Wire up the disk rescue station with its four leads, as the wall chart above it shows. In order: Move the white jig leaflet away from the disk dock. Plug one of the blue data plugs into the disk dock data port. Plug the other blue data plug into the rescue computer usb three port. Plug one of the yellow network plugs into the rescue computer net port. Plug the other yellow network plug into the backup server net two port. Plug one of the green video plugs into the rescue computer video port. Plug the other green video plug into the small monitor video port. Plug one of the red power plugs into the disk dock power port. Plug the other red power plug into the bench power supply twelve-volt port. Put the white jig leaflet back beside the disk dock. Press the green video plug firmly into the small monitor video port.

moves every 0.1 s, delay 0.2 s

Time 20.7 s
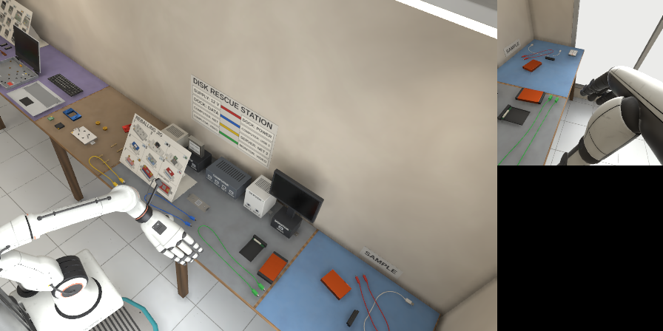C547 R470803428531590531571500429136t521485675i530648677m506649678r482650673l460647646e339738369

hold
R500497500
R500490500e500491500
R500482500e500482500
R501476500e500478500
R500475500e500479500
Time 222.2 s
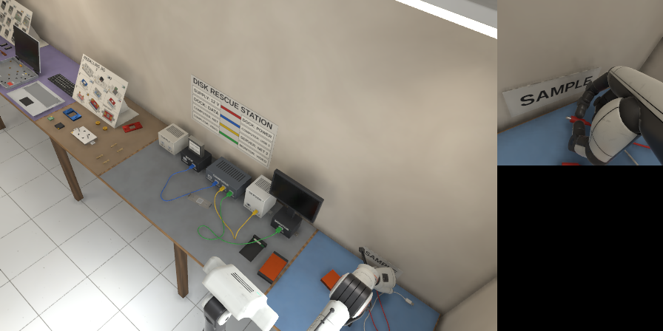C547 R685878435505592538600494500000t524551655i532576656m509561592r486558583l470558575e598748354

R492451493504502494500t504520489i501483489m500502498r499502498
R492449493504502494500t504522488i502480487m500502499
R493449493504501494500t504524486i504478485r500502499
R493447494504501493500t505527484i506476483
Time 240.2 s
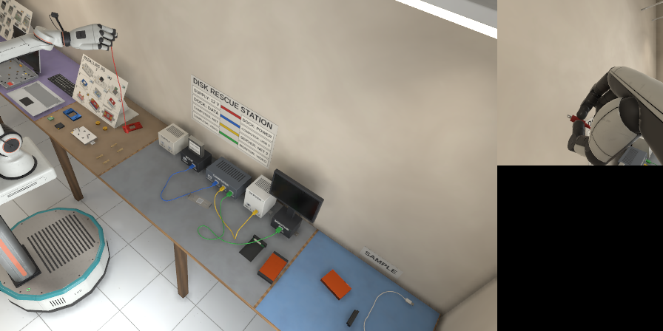C547 R366728644556555563581446475000t525552654i526577657m509564589r486561579l469559572e247716522

hold
hold
hold
hold
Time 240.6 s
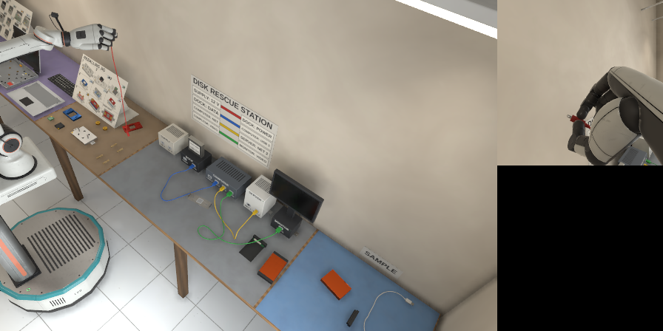C547 R366728644556555563581446475000t525552654i526577657m509564589r486561579l469559572e247716522

hold
hold
hold
hold
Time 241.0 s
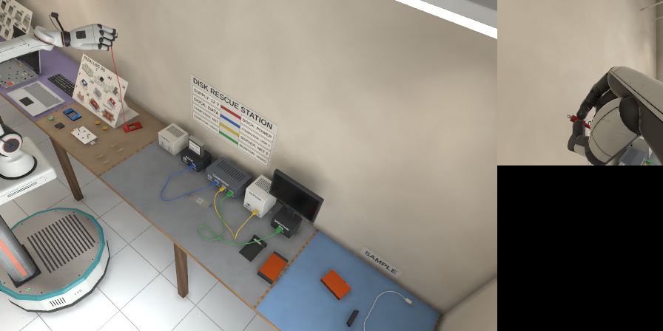C547 R366728644556555563581446475000t525552654i526577657m509564589r486561579l469559572e247716522

hold
hold
hold
hold
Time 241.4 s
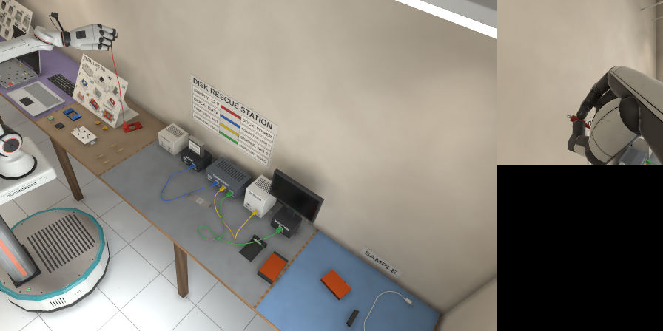C547 R366728644556555563581446475000t525552654i526577657m509564589r486561579l469559572e247716522

hold
hold
hold
hold
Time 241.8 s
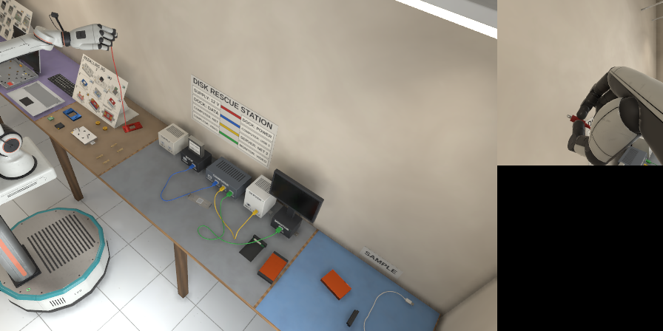C547 R366728644556555563581446475000t525552654i526577657m509564589r486561579l469559572e247716522

hold
hold
hold
hold
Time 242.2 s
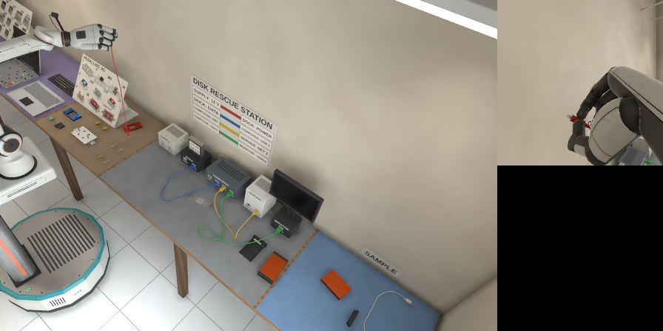C547 R366728644556555563581446475000t525552654i526577657m509564589r486561579l469559572e247716522

hold
hold
hold
hold
